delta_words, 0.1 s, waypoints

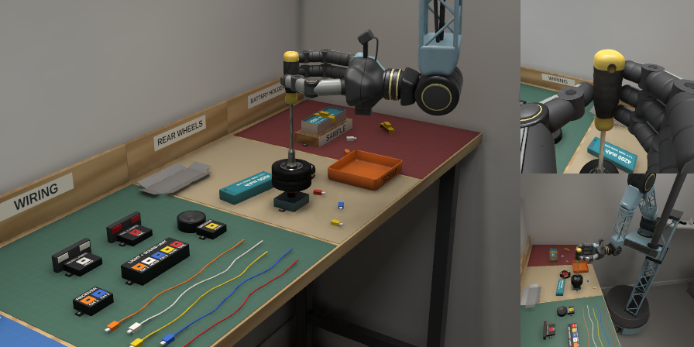R 64 435 1509, -95 0 31, 31 -2 95, 26, tips 0 -26 175, 30 22 178, 0 23 177, -30 19 178. Base. Camera 712, -1 39 92, 100 2 0

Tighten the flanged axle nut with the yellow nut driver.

R down 3 ccw 1 close 14t500525489i500485495m500485495r500485495 B500500500
